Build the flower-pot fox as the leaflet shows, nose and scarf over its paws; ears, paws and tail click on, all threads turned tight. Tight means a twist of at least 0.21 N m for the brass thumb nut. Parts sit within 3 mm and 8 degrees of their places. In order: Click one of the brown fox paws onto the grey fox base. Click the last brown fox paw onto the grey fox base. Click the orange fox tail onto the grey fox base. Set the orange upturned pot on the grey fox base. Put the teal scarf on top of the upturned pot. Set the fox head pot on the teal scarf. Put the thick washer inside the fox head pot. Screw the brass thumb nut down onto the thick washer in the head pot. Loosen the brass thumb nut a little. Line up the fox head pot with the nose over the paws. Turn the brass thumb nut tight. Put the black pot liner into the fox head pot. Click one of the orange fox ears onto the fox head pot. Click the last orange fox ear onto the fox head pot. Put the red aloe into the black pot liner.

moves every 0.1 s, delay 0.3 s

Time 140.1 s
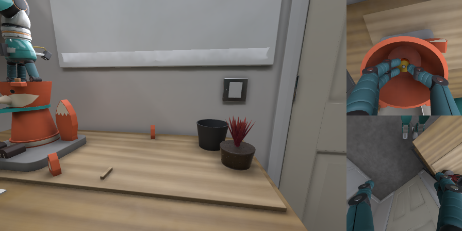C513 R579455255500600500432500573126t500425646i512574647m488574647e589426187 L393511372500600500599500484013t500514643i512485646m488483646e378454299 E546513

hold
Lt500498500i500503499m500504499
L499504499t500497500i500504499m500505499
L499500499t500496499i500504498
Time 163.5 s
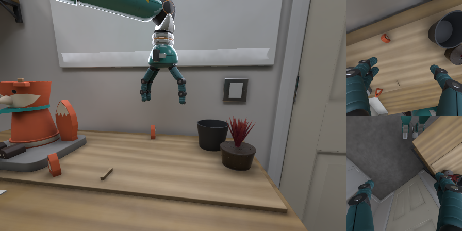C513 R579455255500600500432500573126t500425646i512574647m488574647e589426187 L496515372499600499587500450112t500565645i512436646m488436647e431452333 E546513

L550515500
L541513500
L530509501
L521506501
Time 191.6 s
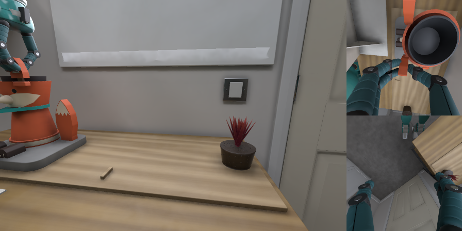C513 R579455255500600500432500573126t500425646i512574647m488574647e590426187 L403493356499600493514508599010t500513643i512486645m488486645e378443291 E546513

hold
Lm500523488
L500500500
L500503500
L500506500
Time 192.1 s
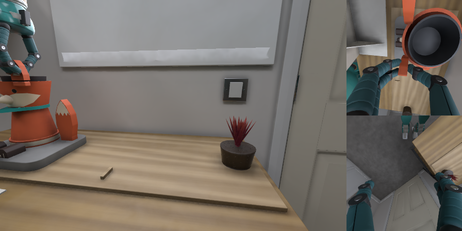C513 R579455255500600500432500573126t500425646i512574647m488574647e590426187 L403494356499600493514508599010t500513643i512487645m488486645e378443291 E546513

L500507500
L500508500
L500509500
L500508500
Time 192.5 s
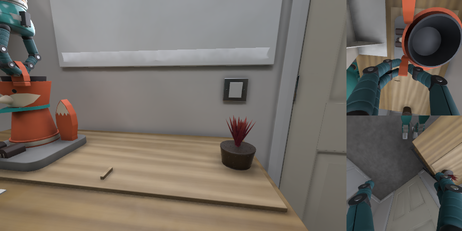C513 R579455255500600500432500573126t500425646i512574647m488574647e589426187 L403495356499600493514507599009t500513643i512487645m488487645e378443291 E546513

L500504500i500522490m500521490
L500501500
L500498500
L500496500
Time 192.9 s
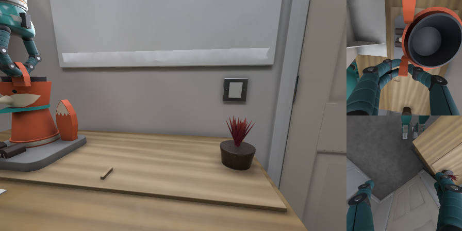C513 R579455255500600500432500573126t500425646i512574647m488574647e589426188 L403496357499600493514507599009t500513643i512487645m488487645e378443291 E546513

L500496500
hold
hold
hold
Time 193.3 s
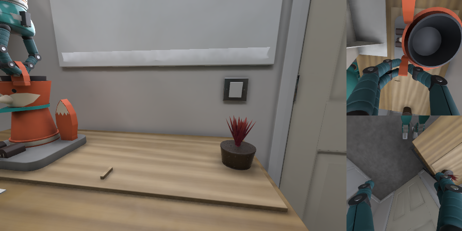C513 R579455255500600500432500573126t500425646i512574647m488574647e590426187 L403495356499600492514508599010t500513643i512487645m488486645e378443291 E546513

Lt500486494i500512496m500511496
Lt500500499i500501500m500501500
Lt500501500i500499500m500499500
Lt500502500i500498500m500498500
Li500498499m500498499
hold
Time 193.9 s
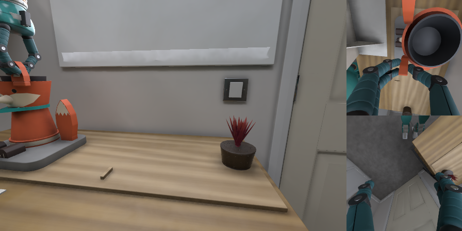C513 R579455255500600500432500573126t500425646i512574647m488574647e590426187 L403495356499600493514507599012t500515644i512485646m488485646e378443291 E546513

Lt500501500
hold
Li500499500
Lt500502501i500498501m500498501
Lt500503501i500497501m500497501
Lt500504501
Lm500498501
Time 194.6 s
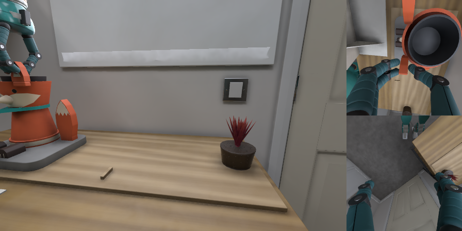C513 R579455255500600500432500573126t500425646i512574647m488574647e590426187 L403494356499600493514507599018t500518644i512482646m488482645e378443291 E546513

L500493500t500510501i500491501m500491501
L500482500t500517501i500483501m500483501
L502475500t500524500i500476500m500476500
L505475499500501500500e502502506
L513479499500503500500
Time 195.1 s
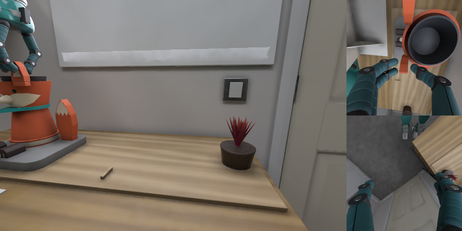C513 R579455255500600500432500573126t500425646i512574647m488574647e590426187 L403492356499600493514507599030t500525645i512477647m488477647e378443291 E546513

L524486499500506500500e506497508
L537496498500510500500e508495510
L549506497501514499500
L555512496501516499500
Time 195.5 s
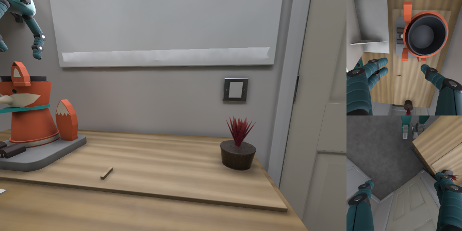C513 R579455255500600500432500573126t500425646i512574647m488574647e590426187 L409482356499600493519507598072t500545645i512456646m488456646e380442295 E546513

L558515496500516499500
L559516496500516499500
L559516496501517499500
L558516496501517499500
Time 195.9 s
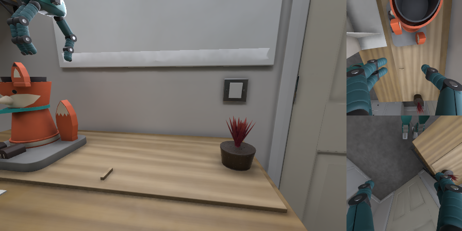C513 R579455255500600500432500573126t500425646i512574647m488574647e589426187 L432486354498600494540506591073t500546645i512456646m488455646e385444303 E546513

L558516496501516499500
L558516496501516499500
L558516496501516499500e537514530
L559515496500516499500e541511528
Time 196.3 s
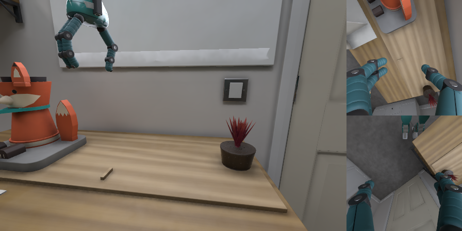C513 R579455255500600500432500573126t500425646i512574647m488574647e589426187 L457493352497600496562505578073t500546645i512456646m488455646e396449316 E546513

L559515495500517499500e544514526
L558515495501517499500e547515523
L558517496501516498500e548514519
L558516496501516498500
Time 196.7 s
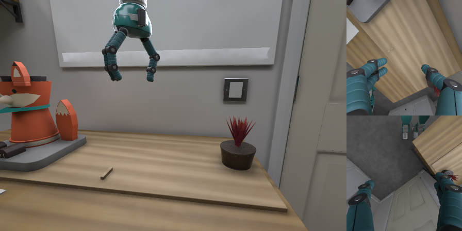C513 R579455255500600500432500573126t500425646i512574647m488574647e589426187 L480498350497600498577504563073t500546645i512456646m488455646e410453326 E546513

L558516495501517499500
L558515495500517499500
L558516496500516498500
L555516496501515498500
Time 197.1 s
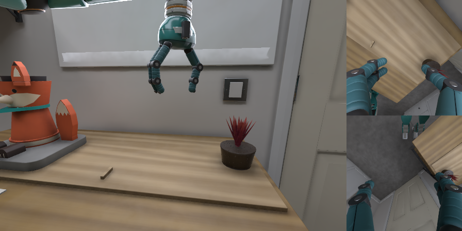C513 R579455255500600500432500573126t500425646i512574647m488574647e590426187 L505505348498600499591502542073t500546645i512456646m488455646e431459335 E546513

L550514496501514499500
L541511497501512499500
L530510498501509499500
L517507499500505499500
